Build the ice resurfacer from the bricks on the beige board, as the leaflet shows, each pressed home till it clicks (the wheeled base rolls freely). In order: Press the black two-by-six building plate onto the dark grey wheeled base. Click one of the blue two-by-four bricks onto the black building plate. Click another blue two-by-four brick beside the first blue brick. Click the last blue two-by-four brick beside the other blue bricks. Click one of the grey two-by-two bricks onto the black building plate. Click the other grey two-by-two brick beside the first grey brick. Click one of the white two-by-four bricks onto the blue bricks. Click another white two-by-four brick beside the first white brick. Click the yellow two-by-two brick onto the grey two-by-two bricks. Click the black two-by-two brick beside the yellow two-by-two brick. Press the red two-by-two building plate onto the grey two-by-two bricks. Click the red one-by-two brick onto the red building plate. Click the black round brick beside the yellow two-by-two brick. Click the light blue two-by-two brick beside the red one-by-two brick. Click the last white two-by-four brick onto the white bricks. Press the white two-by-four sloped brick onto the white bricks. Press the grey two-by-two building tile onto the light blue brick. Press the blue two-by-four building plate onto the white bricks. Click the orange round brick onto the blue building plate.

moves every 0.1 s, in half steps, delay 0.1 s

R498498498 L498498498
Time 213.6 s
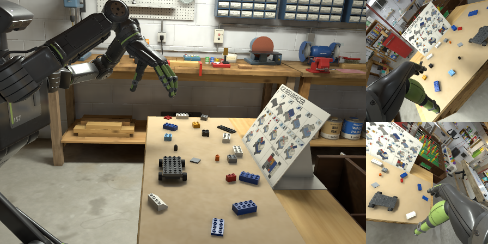C519 R481557479499600501597501477096t515488623i521606624m504606625r487607622l472604602e404544440 L470576605500600500403500523096t515512623i521394624m504394625r487393622l472396602e404576651

Lm500502500
Li498500500m500519499r500511501l500502501
Li496500500m500544485r500542494l502524507
Li495500500m501555462r502563467l506554496
Lm502541456r503551448l507561468
Li498500500m502517469r502523457l505538455
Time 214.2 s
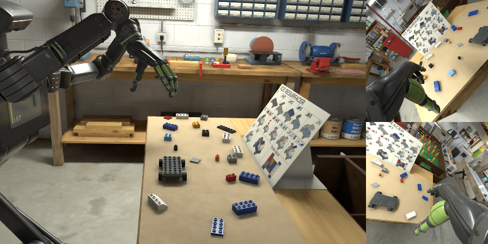C519 R481557479499600501597501477096t515488623i521606624m504606625r487607622l472604602e404544440 L471576605500600500403500523076t515512623i517395624m505448599r488450602l476438605e404576651

Ll501510466
Lm500501494l500499484
Lm500500496r500500498
Lm500500497r500499496l501500496 B503498500
Lr500500498 B510493500
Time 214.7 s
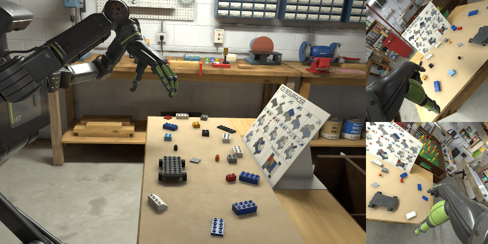C519 R481557479499600501597501477096t515488623i521606624m504606625r487607622l472604602e404544440 L471576605500600500403500523072t515512623i515394624m506456575r490460570l478461561e404576651

Lr500500498 B520486499
Lr500500498 B531479498
B540474498
B546469498
B550466498
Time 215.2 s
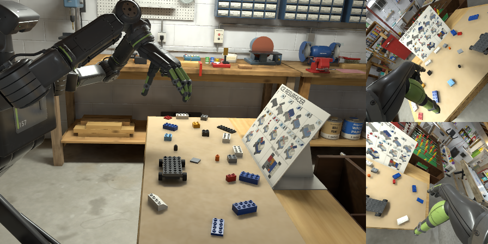C519 R493557465499600501597501477096t515488623i521606624m504606625r487607622l472604602e414544429 L483576591500600500403500524072t515512623i515394624m506456575r490460566l479461559e415576640

B553464498
L496496501 B554463498
B552464498
B549467498
B543472498
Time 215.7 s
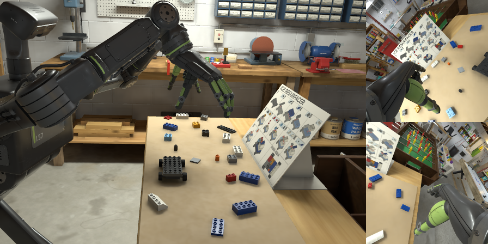C519 R516557438499600501597501476096t515488623i521606624m504606625r487607622l472604602e436544403 L507576565500600500403500524072t515512623i515394624m506456575r490460566l479461559e439576614

B536476499
B526482499
B517488499
hold
hold
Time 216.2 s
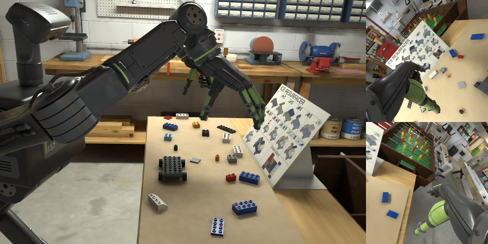C519 R528557424499600501597501475096t515488623i521606624m504606625r487607622l472604602e450544387 L519576551500600500403500525072t515512623i515394624m506456575r490460566l479461559e453576599

hold
hold
hold
hold
hold
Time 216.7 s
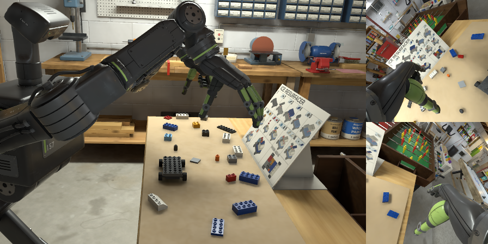C519 R528557425499600501597501476096t515488623i521606624m504606625r487607622l472604602e450544388 L519576552500600500403500525072t515512623i515394624m506456575r490460566l479461559e453576599

hold
hold
hold
L500492502500498500500t500495501i500505501
L505490509500494500500t500488501i500511501
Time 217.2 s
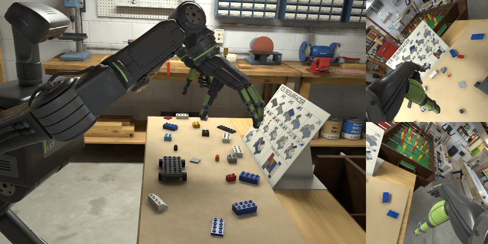C519 R527557425499600501597501476096t515488623i521606624m504606625r487607622l472604602e450544387 L519576552500600500403500525072t515512623i515395624m506456575r490460566l479461559e453576599

L514496526500488500500t500487501i500514501
L522506545500482500500t500489498i500514494
L530520561500476500500t500490492i500513486
L535532568502472498500t500487484i500512483
L538540572502470498500t501489485i501510489
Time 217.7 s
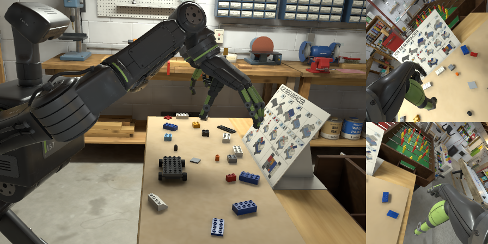C519 R528557425499600501597501476096t515488623i521606624m504606625r487607622l472604602e450544387 L525579563499600499400499509041t516493620i516418615m506456575r490460566l479461559e452576599

L538542572500470500500t501488490i501510496
L538544572500472500500t501489496i501510499
L536544570502472498500t501491499i501505500
L536546570502470498500t500498500i500503500
L536546570502470500500t500501500i500501500
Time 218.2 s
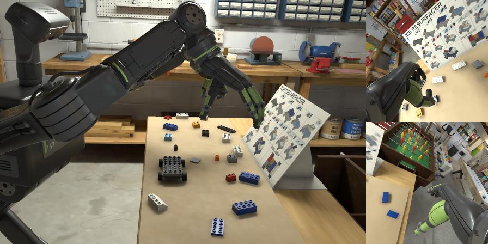C519 R528557425499600501597501476096t515488623i521606624m504606625r487607622l472604602e450544387 L536591582500600499402500482017t517476607i517431608m506456575r490460566l479461559e448577601

L535548568502472500500t500501500
L535550568502472498500t500498500
L535550566500472498500t500498499i501503499m500500499
L535552566500472500500t500497500i500501500
L535552564502474500500t500498499i500503499
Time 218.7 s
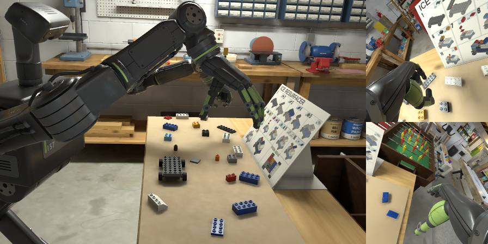C519 R528557425499600501597501476096t515488623i521606624m504606625r487607622l472604602e450544387 L546606601500600499410499457015t517475607i518434607m506456574r490460566l479461559e451580600

L535554562502474498500t500499500i499499500
L532554556502476498500i500499500m500500501
L527552551502478498500e535508477
L521546540502482500500e531506476
L516542528502488498500e523514479
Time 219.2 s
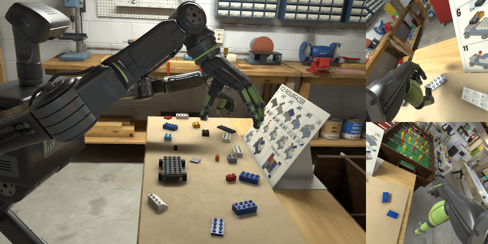C519 R528557425499600501597501475096t515488623i521606624m504606625r487607622l472604602e450544387 L555621617500600500422499438014t517473606i517433607m506456574r490460566l479461559e459585594

L508538513500494498500e514516486
L501536504e503514494
L497524496
L497514496
hold
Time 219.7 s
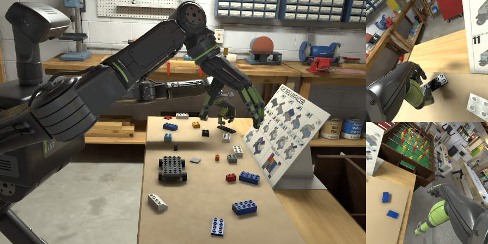C519 R528557425499600501597501475096t515488623i521606624m504606625r487607622l472604602e450544387 L557631620500600499424500435014t517473606i517433608m506456575r490460566l479461559e462588591

hold
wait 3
L497494496
L496492497
hold
L496496499
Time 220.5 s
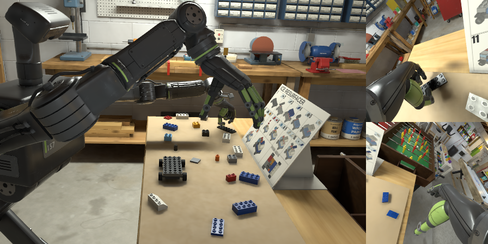C519 R528557425499600501597501476096t515488623i521606624m504606625r487607622l472604602e450544387 L557631620500600500424500435014t517473606i517433608m506456575r490460566l479461559e462588591

hold
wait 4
L501504496502502500500
L503512496502504500500
L501518496500504500500
L500518498
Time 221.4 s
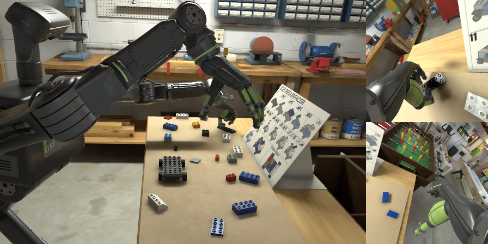C519 R528557425499600501597501476096t515488623i521606624m504606625r487607622l472604602e450544387 L558633619500600500423500436014t517473606i517433608m506456575r490460566l479461559e462589591

L498512498
L498506498
hold
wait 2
Lt500495500i500505500
hold
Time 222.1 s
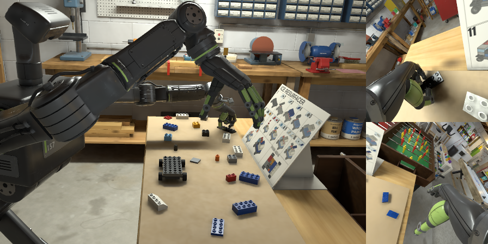C519 R528557425499600501597501476096t515488623i521606624m504606625r487607622l472604602e450544387 L558636619500600500423500436014t517473606i517433608m506456575r490460566l479461559e463590590

Li501505500
Lt501500500i500501500
Lt501499498i501503498m500500499
Lt501496497i501506497m500500497r500500497l500500498
Lt500493497i501509497
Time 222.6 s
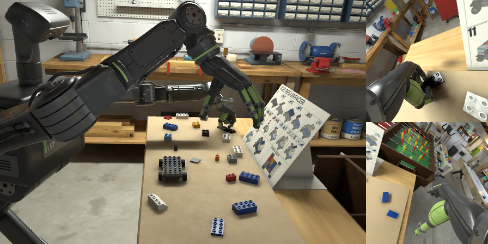C519 R528557425499600501597501476096t515488623i521606624m504606625r487607622l472604602e450544387 L558636619500600500423500436009t518470606i518437608m506456574r490460566l479461559e463590590

Lt500494498m500500497r500500497l501500497
Lt500499502i500501502m500500502r500500502l500500502
Lt500500503i500502503
Lt500499502i500502502
Lt499497500i500504501
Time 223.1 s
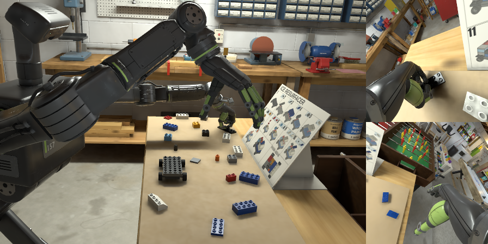C519 R528557425499600501597501476096t515488623i521606624m504606625r487607622l472604602e450544387 L558636619500600500423500436000t518465606i519444607m506457573r490460565l479461559e463590590

Lt499496500i500504500
L498496498t500503500i499495500
L498498498t500512501i498482500
L496500501i498481500
L496492501i499488500
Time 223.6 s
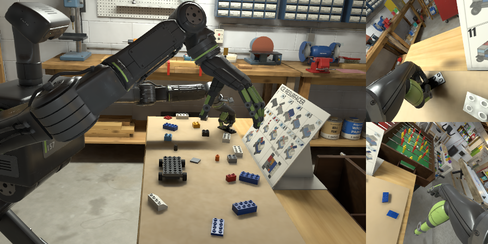C519 R528557425499600501597501476096t515488623i521606624m504606625r487607622l472604602e450544387 L558636619500600500423500436002t517466606i518441607m506456574r490460566l478461560e463590590

L496482499t500504500i500499500
L498474498t500501499
L498474498i500503500
L498482498
hold
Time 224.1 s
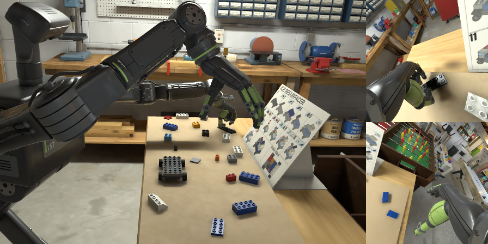C519 R528557425499600501597501476096t515488623i521606624m504606625r487607622l472604602e450544387 L558632619500600500423500436015t517474606i517432607m506456574r490460566l478461560e463589591

hold
hold
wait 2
L496488499
L496482499500498500500
L498492498500496500500
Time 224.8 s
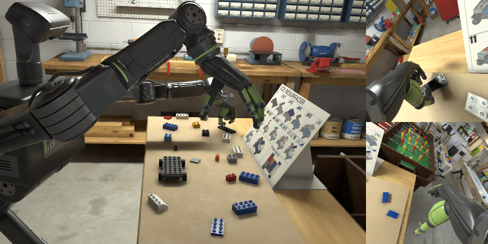C519 R528557425499600501597501476096t515488623i521606624m504606625r487607622l472604602e450544387 L558631620500600500423500436015t517474606i517433607m506456574r490460566l478461560e463588591

L497506496
L498508498
hold
hold
hold
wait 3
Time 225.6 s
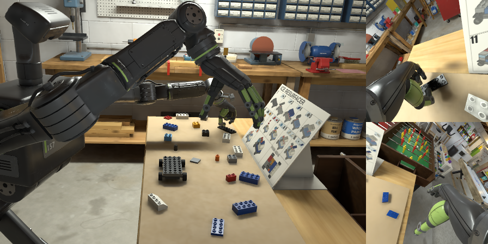C519 R528557425499600501597501476096t515488623i521606624m504606625r487607622l472604602e450544387 L558632619500600500424500435015t517474606i517433607m506456574r490460566l478461560e463588590

L497504496502506500500
L497512494502514500500
L497516494500512498500
L497514496500506498500
L497510496
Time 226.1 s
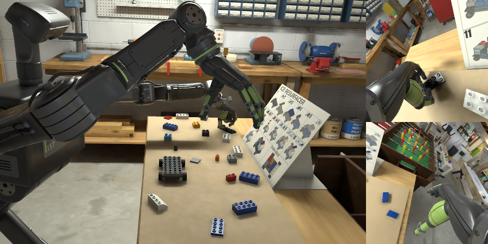C519 R528557425499600501597501476096t515488623i521606624m504606625r487607622l472604602e450544387 L558635619500600500420501440015t517474606i517433607m506456574r490460566l478461560e462589591

L497506496
hold
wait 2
Lt500496500i500505500
hold
Lt500496500
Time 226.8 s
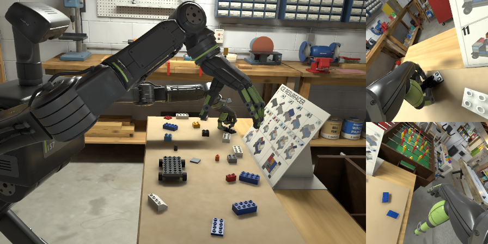C519 R528557425499600501597501476096t515488623i521606624m504606625r487607622l472604602e450544387 L558636619501600500419501441014t517473606i517434607m506456574r490460566l478461560e462590591

Lt500497500i500505500
Lt500501500i500501500
Lt501499499i501504498m500500499r500499499l501500499
Lt500496498i501506497m500500497r500500497l501500497
Lt500493497i501508496
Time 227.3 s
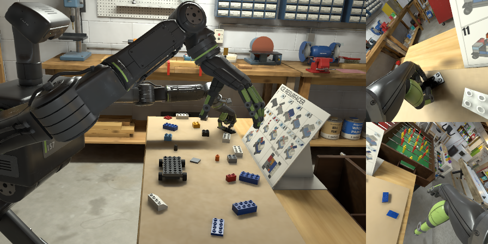C519 R528557425499600501597501476096t515488623i521606624m504606625r487607622l472604602e450544387 L558636619501600500419501441010t517471606i518438608m506456574r490460566l479461559e462590591

Lt500493497i501507497m500500497r500500497l501500497
Lm500500497r500500497l501500498
Lt501495499i501505499m500500497r500500497l500500498
Lt501496500m500500497r500500497l500500498
Lt500500503i500501503m500500506r500499505l500500505
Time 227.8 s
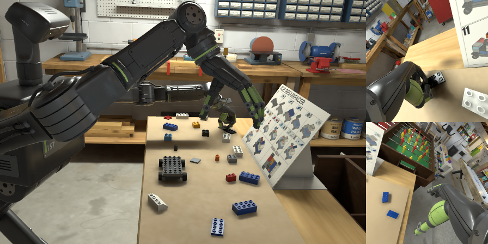C519 R528557425499600501597501476096t515488623i521606624m504606625r487607622l472604602e450544387 L558636619501600500419501441000t518464603i519445605m507456568r490460561l479461555e462590591

Lt499499502i499501503
Lt499512503i498486502m500500503r500500503l500500502
Lt499513503i498484501m500500502r500500502l500500501
Lt500514502i498484500r500500501
Lt500507500i499494500
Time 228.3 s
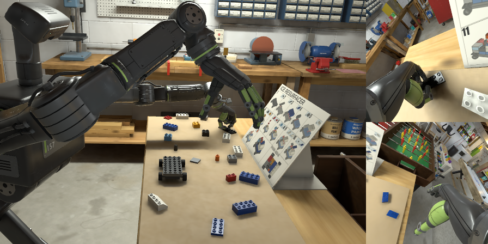C519 R528557425499600501597501476096t515488623i521606624m504606625r487607622l472604602e450544387 L558636619501600500419501441009t517470607i518436607m507457573r490460565l479461558e462590591

Lt500500499i500499500
L498496498i500502500
Li500502500
Li500502500
L498492498
L498484498
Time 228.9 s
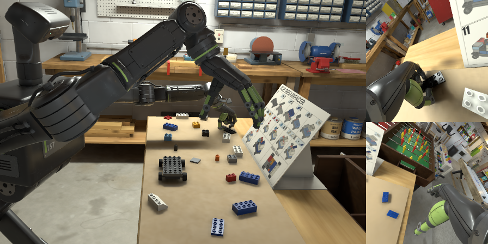C519 R528557425499600501597501476096t515488623i521606624m504606625r487607622l472604602e450544387 L558636619501600500419501441015t517474607i517432607m507457575r490460566l479461560e462590591

L498476498
L496474499
L496478499
hold
hold
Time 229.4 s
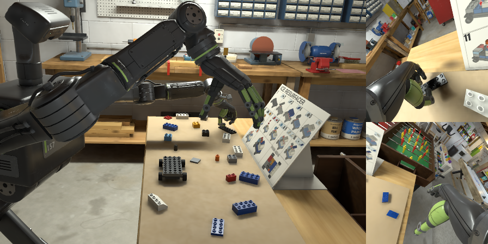C519 R528557425499600501597501476096t515488623i521606624m504606625r487607622l472604602e450544387 L558632619501600500419501441014t517474607i517433607m507457575r490460566l479461560e462589592

hold
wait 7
L498488498
L498482498500498500500
L498492498500496500500
L498508498
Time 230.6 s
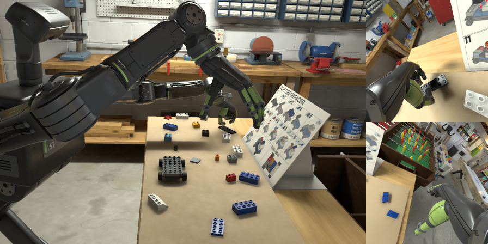C519 R528557425499600501597501476096t515488623i521606624m504606625r487607622l472604602e450544387 L558630619500600500420501440014t517474607i517433607m507457575r490460566l479461560e462588591

hold
L496502501
hold
hold
hold
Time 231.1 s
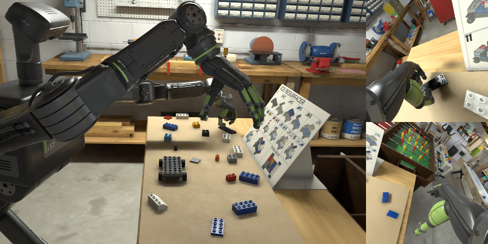C519 R528557425499600501597501476096t515488623i521606624m504606625r487607622l472604602e450544387 L558632619500600500420501440014t517474607i517433607m507457575r490460566l479461560e462589591

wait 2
L499504496500508500500
L501510494500516500500
L501516494500514500500
L499516496500508500500
L497510496
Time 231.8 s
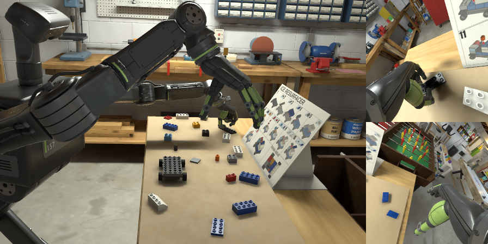C519 R528557425499600501597501476096t515488623i521606624m504606625r487607622l472604602e450544387 L558634618500600500416500446014t517474607i517433607m507457575r490460566l479461560e462590591

L498504498
hold
L498498498
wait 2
Lt500496499i500505500
hold
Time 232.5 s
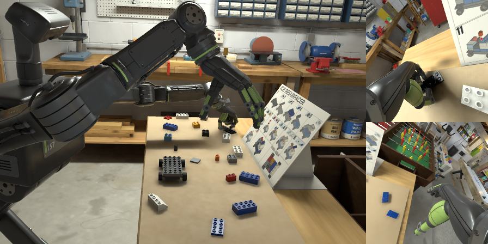C519 R528557425499600501597501476096t515488623i521606624m504606625r487607622l472604602e450544387 L558637618500600500415500447014t517474607i517433607m507457575r490460566l479461560e462590591

Lt500496500i500505500
Li500505500
Lt500501500i500502499
Lt500498498i501504497m500500498r500500498l500500498
Lt501493496i502508496m500500497r500500497
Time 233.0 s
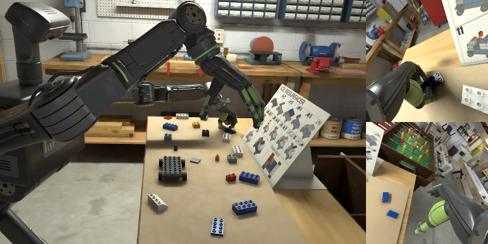C519 R528557425499600501597501476096t515488623i521606624m504606625r487607622l472604602e450544387 L558637618500600500415500447008t517471607i518438608m507457575r490460566l479461560e462590591

Lt501494498i501505498m500500497l501500497
Lt500497499i500504499m500500497r500500497
Lm500500497r500500497l501499498
Lm500500497r500500497l500500498
Lm500500497r500500497l500500498
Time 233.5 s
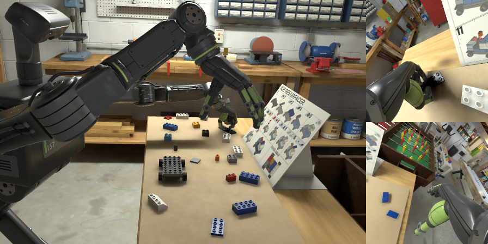C519 R528557425499600501597501476096t515488623i521606624m504606625r487607622l472604602e450544387 L558637618500600500415500447008t517470607i518438608m507457570r490460562l479461556e462590591

hold
L498490498m500499498r500499498l500499498
L498476498
L496460499500502500500
L494452497m500500499r499499499l500499500
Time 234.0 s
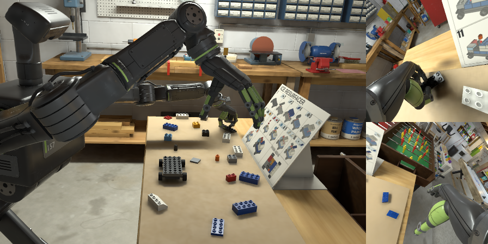C519 R528557425499600501597501476096t515488623i521606624m504606625r487607622l472604602e450544387 L558634618500600500415500447008t517470607i518438608m507456566r491459558l479460553e462590591

L485452480500510500500
L472460455500526500500
L457468435500540500500
L449474418500548500500i501506497m500500499r500499500
L443480409498554500500t500497498r500499499l500500499
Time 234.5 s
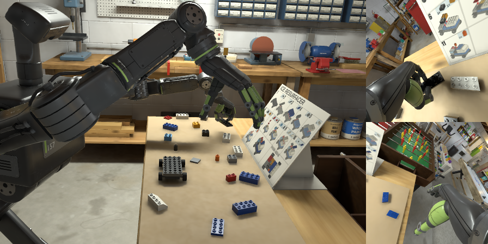C519 R528557425499600501597501476096t515488623i521606624m504606625r487607622l472604602e450544387 L552624608500600501406501467008t517470607i518438608m507456565r490458558l478459553e454586597

L441484405498556502500t500496498i501507497m500499498
L441486407498556502500t501495497r500499498l500500498
L441488407498556500500t501494497i502508496
L441490409498556500500m500500499
L441492407498556500500t501492496i502510496
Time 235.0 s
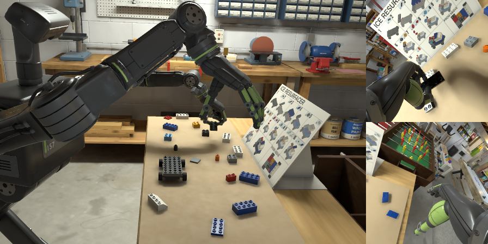C519 R528557425499600501597501476096t515488623i521606624m504606625r487607622l472604602e450544387 L537620584500600501401500517008t518470607i518438608m507455563r490457556l478459551e440577605

L443492407498556500500t500492496
L443494407498556502500
L441496407498556502500
L441496407498556500500
L443498407498556500500
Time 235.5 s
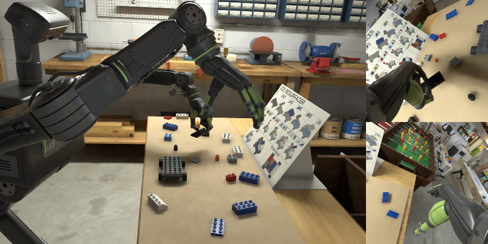C519 R528557425499600501597501476096t515488623i521606624m504606625r487607622l472604602e450544387 L522619560500600501422500563008t518470607i518439609m507455563r490457556l478459551e435573606

L443498407498556500500
L443500407498556502500
L441502409500554502500t500493496i501509495l500499500
L444506411500554500500t500494497i501508496e540534485
L446508416498550500500t500495497i501507496e542532480
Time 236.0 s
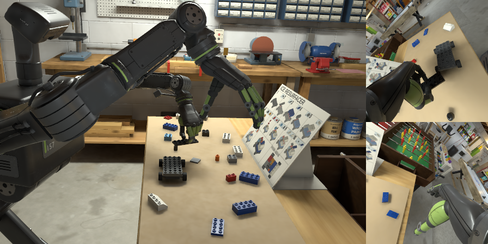C519 R528557425499600501597501476096t515488623i521606624m504606625r487607622l472604602e450544387 L506620535500600501464499593008t518470607i518439609m507455563r490457556l478458551e440578605

L454510425498544500500e541534478
L462514441500536500500t500497498i501505497m500500501l501501501e534530481
L472516457500526500500r500500501
L482514474500514502500m500500502
L490510489500506502500r500501501l501500501
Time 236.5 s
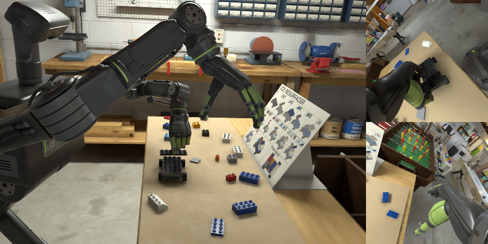C519 R528557425499600501597501476096t515488623i521606624m504606625r487607622l472604602e450544387 L497624519500600500497500600008t518470607i518438608m507455564r490457557l478459552e450586600

L496504497
hold
hold
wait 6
L500502500500502498500
L500508502
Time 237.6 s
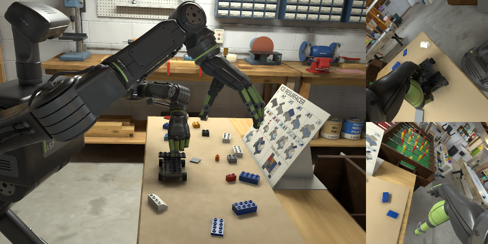C519 R528557425499600501597501475096t515488623i521606624m504606625r487607622l472604602e450544387 L496625519500600500498500600008t518470607i518438608m507455565r490458557l479459552e451587599

L498510502
L498508500
hold
Li501506497
Lt499496498i501507497
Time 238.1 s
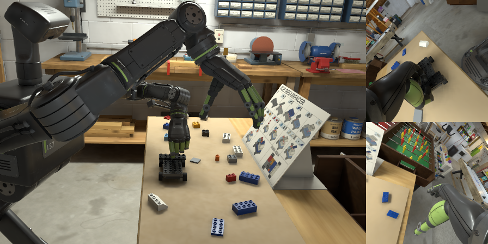C519 R527557425499600501597501476096t515488623i521606624m504606625r487607622l472604602e450544387 L496627519500600500499500600008t518470607i518438608m507455565r490458557l479459552e450587599

Lt499495497m500500499r500499499l500500499
Lt500494497i502508496
Lt500493497i502509496m500500498
Li502510495
hold
L498502498t499492496
L498508498
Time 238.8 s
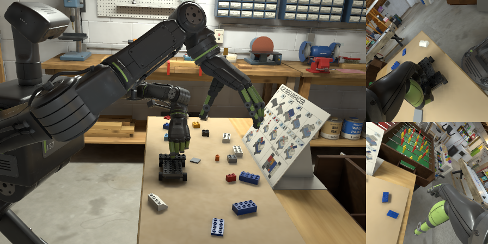C519 R528557425499600501597501476096t515488623i521606624m504606625r487607622l472604602e450544387 L496627519500600500499500600008t518470607i518438608m507455563r490457557l478459551e450587599

L498516500
L498524500
L498530500
L498532500t501492497i502510497r500500499
L496534503
